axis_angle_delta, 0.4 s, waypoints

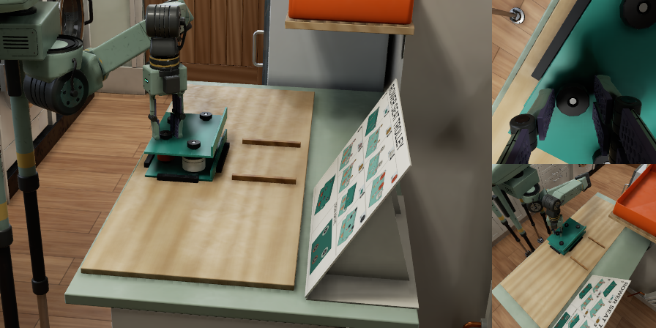R 483 -93 96, 0 0 -100, 89 45 0, 35. Base. Camera 617 -1783 796, 2 91 -42, 100 -2 2

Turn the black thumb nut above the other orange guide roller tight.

position: 0.0 0.0 0.1; rotation: 0.00 0.00 1.00 40.7; gripper: 3.6
base: 0.0 0.0 0.0
